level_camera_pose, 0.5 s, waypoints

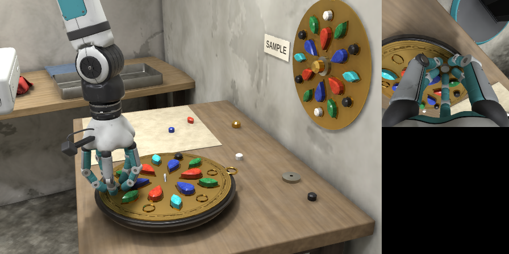R -170 412 712, 0 100 0, -4 0 100, 28, tips 0 -22 147, 21 -7 147, 13 18 147, -13 18 147, -21 -7 147. Base. Camera 470, -1 38 93, 100 3 0
R458603428500600500496500600028t500500500i500500500m500500500r500500500l500500500 B500500500

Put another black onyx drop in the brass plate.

R461594443500600500497500600029t500501500
